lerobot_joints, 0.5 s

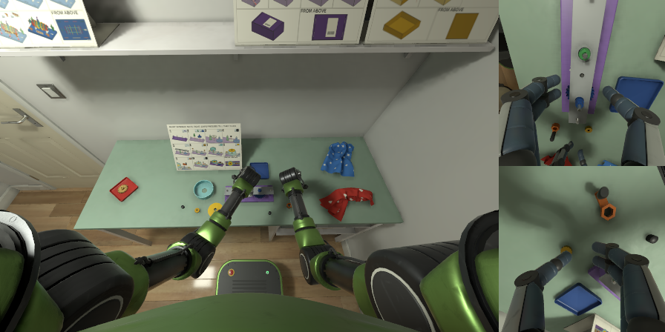R joints -6 4 82 -31 -58 -127, 540 -220 887, 0 0 -100, -80 60 0, 30, tips 0 -24 145, 12 23 147, -12 23 146. L joints -30 10 79 -24 -56 -141, 537 1 913, 0 0 -100, 100 2 0, 62, tips 0 40 146, 12 -39 147, -12 -39 147. Torso joints 803. Base. Head 0 57. Camera 104 -1 1795, 54 0 -84, 0 -100 0
{"right_j1.pos": -6.4, "right_j2.pos": 3.9, "right_j3.pos": 81.9, "right_j4.pos": -31.3, "right_j5.pos": -58.1, "right_j6.pos": -126.7, "right_grip.pos": 24, "right_thumb_x.pos": 0.0, "right_thumb_y.pos": -23.9, "right_thumb_z.pos": 145.1, "right_index_x.pos": 11.5, "right_index_y.pos": 23.1, "right_index_z.pos": 146.8, "right_middle_x.pos": -11.5, "right_middle_y.pos": 22.7, "right_middle_z.pos": 146.2, "left_j1.pos": -29.9, "left_j2.pos": 9.9, "left_j3.pos": 78.9, "left_j4.pos": -23.6, "left_j5.pos": -55.7, "left_j6.pos": -141.4, "left_grip.pos": 49, "left_thumb_x.pos": 0.0, "left_thumb_y.pos": 40.0, "left_thumb_z.pos": 145.6, "left_index_x.pos": 11.5, "left_index_y.pos": -39.3, "left_index_z.pos": 146.8, "left_middle_x.pos": -11.5, "left_middle_y.pos": -38.7, "left_middle_z.pos": 146.7, "t1.pos": 802.6, "forward.pos": 0.0, "left.pos": 0.0, "turn_left.pos": 0.0, "pan.pos": 0.1, "tilt.pos": 57.3}

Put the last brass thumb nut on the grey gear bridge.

{"right_j1.pos": -5.3, "right_j2.pos": 13.4, "right_j3.pos": 63.5, "right_j4.pos": -34.3, "right_j5.pos": -50.1, "right_j6.pos": -121.8, "right_grip.pos": 30, "right_thumb_x.pos": 0.0, "right_thumb_y.pos": -27.9, "right_thumb_z.pos": 146.1, "right_index_x.pos": 11.5, "right_index_y.pos": 27.1, "right_index_z.pos": 146.8, "right_middle_x.pos": -11.5, "right_middle_y.pos": 26.7, "right_middle_z.pos": 147.2, "left_j1.pos": -32.4, "left_j2.pos": 12.9, "left_j3.pos": 75.5, "left_j4.pos": -34.7, "left_j5.pos": -67.1, "left_j6.pos": -117.4, "left_grip.pos": 36, "left_thumb_x.pos": 0.0, "left_thumb_y.pos": 31.5, "left_thumb_z.pos": 144.7, "left_index_x.pos": 11.5, "left_index_y.pos": -32.1, "left_index_z.pos": 145.9, "left_middle_x.pos": -11.5, "left_middle_y.pos": -31.6, "left_middle_z.pos": 145.8, "t1.pos": 802.6, "forward.pos": 0.0, "left.pos": 0.0, "turn_left.pos": 0.0, "pan.pos": 0.0, "tilt.pos": 57.3}
